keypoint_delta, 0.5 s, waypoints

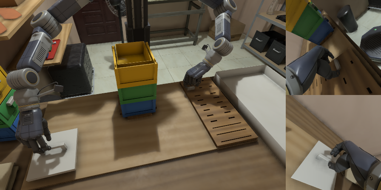R -359 515 280, 1 100 -9, 23 -9 -97, 26, tips 15 26 124, 23 67 125, 6 67 125, -10 41 66, -22 39 60. L 253 570 645, 2 99 -10, 98 0 20, 31, tips 15 -15 124, 15 -79 125, 6 -44 74, -10 -40 67, -22 -39 59. Base. Camera 627, -2 70 71, 100 2 0

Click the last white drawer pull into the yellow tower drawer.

R500500500499500505501499496t500499500i500501500m499500500r500500499l500500500 L500515500499500501499500501t500501500i499500500m500500500r500500500l500500500 B500500500
